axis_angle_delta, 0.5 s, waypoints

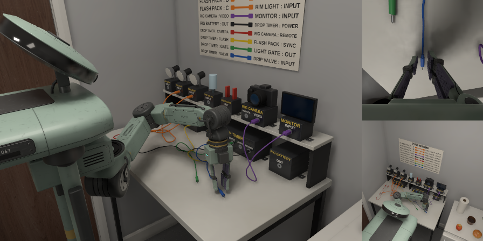R 573 -133 34, -2 -8 -100, 95 -31 0, 23. Base. Camera 4 -787 630, 50 78 -37, 83 -56 -6

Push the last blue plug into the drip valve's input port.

position: 0.0 0.0 -1.4; rotation: 0.15 -0.57 0.81 0.1
base: 0.0 0.0 0.0
